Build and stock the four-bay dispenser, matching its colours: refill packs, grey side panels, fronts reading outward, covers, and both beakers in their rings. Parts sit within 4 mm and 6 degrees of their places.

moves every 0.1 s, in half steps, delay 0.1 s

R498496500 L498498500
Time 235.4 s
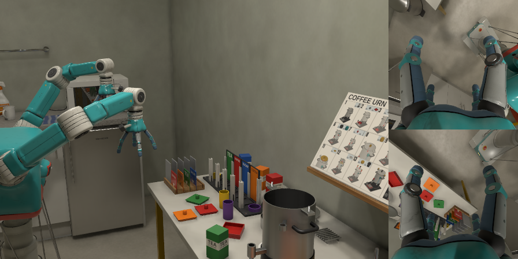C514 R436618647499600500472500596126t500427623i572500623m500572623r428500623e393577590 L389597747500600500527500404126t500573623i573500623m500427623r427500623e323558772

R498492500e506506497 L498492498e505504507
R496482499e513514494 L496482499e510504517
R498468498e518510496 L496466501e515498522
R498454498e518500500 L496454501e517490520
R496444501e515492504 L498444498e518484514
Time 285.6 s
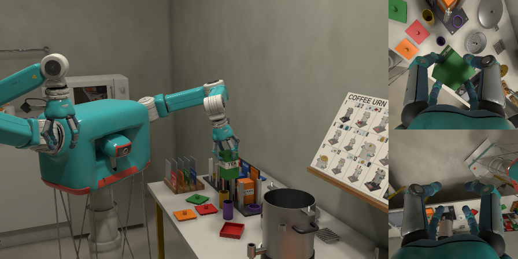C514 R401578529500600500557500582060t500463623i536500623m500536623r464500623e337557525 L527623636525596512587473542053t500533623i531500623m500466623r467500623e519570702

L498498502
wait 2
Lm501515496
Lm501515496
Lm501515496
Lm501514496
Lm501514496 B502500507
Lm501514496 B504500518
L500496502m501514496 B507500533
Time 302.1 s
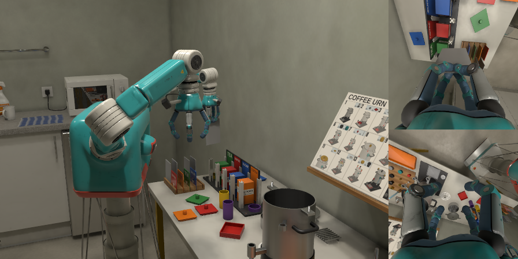C514 R491578544500600500501500600060t500463623i536500623m500536623r464500623e440557503 L519611722507600503460506408001t500507621i507500622m500493622r493500622e470569773

L559566458500508498500
L559570458
L548560466
L533544476
L515522488
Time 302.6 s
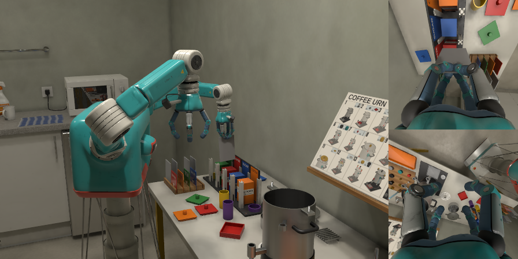C514 R491578544500600500501500600060t500463623i536500623m500536623r464500623e440557503 L534630711508600503455506411001t500507621i507500622m500493622r493500622e483578764

L503506496
hold
hold
hold
hold
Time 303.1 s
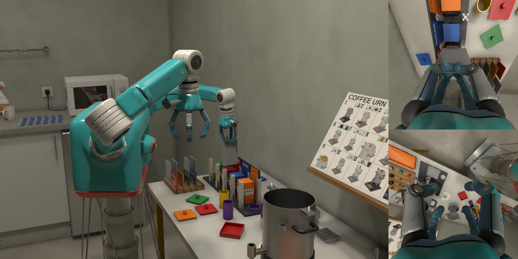C514 R491578544500600500501500600060t500463623i536500623m500536623r464500623e440557503 L535631710508600503455506411001t500507621i507500622m500493622r493500622e483578763

hold
L496494501
hold
hold
hold
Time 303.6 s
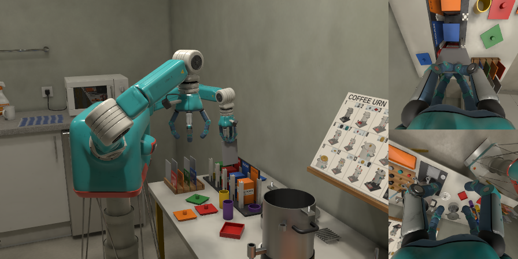C514 R491578544500600500501500600060t500463623i536500623m500536623r464500623e440557503 L534630710508600503456506411001t500507621i507500622m500493622r493500622e483578764

L502504502502500498500
L506508503503500496500t500478483i466499467
L508510503505502495500
L508508503e503498496
L504510501502500498500
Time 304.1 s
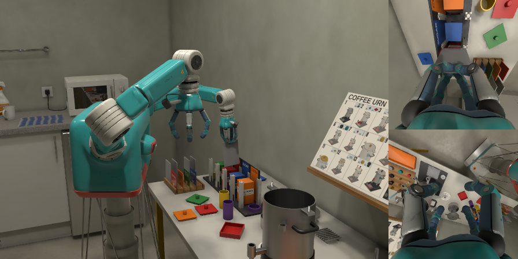C514 R491578544500600500501500600060t500463623i536500623m500536623r464500623e440557503 L536633711511599505455510411001t500507621i507500622m500493622r493500622e484579763

L500510500
L498510500
L498508500
L496506499
L494506499
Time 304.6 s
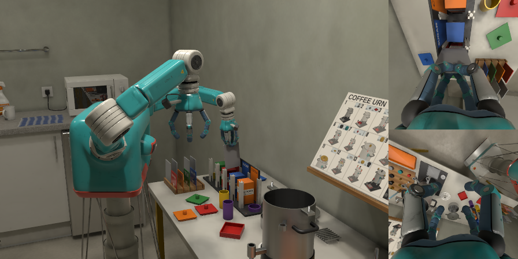C514 R491578544500600500501500600060t500463623i536500623m500536623r464500623e440557503 L536636711511599506455510411001t500507621i507500622m500493622r493500622e484580763

L496508499
L500512502500500502500
L508522503497500510500
L515534506494500515500
L513554504495500511500
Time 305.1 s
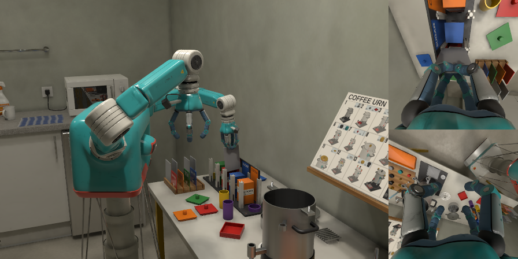C514 R491578544500600500501500600060t500463623i536500623m500536623r464500623e440557503 L537640711507600504455507411001t500507621i507500622m500493622r493500622e485583762

L506570503499500504500
L502578502500500502500
L500576500
L498564500
L498548500
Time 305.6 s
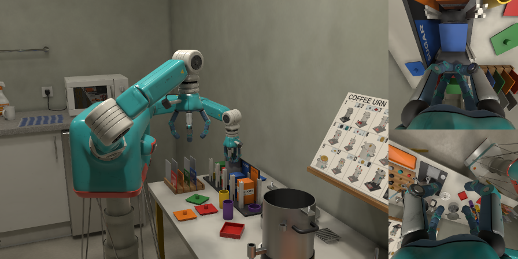C514 R491578544500600500501500600060t500463623i536500623m500536623r464500623e440557503 L539660712502600503455504411001t500507621i507500622m500493622r493500622e487593760

L498536500
L498528500
L498516500
hold
L498504502
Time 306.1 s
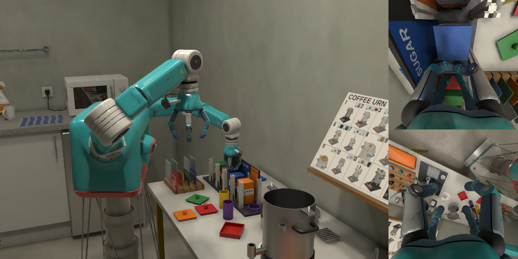C514 R490578544500600500501500600060t500463623i536500623m500536623r464500623e440557503 L539666711504600503455504411001t500507621i507500622m500493622r493500622e487595760

L498494502t500483488i472499477m501528478r528499478
L498492500t500494497i489500494m500511494r511500494
Lt500501500i501500500m500499500r499500500
Lt500502500i502500500m500498500r498500500
Lt500503499i503500499m500497499r497500499
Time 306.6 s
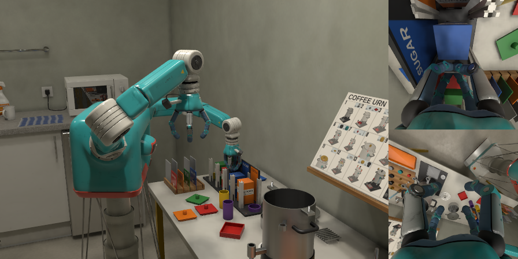C514 R491578544500600500501500600060t500463623i536500623m500536623r464500623e440557503 L539665712503600503455504411005t500509622i509500623m500491623r491500623e487595760

Li503500499m500497499
Lt500502500r498500500
Lr498500500
Lr499500500
Li502500501m500498501r498500501
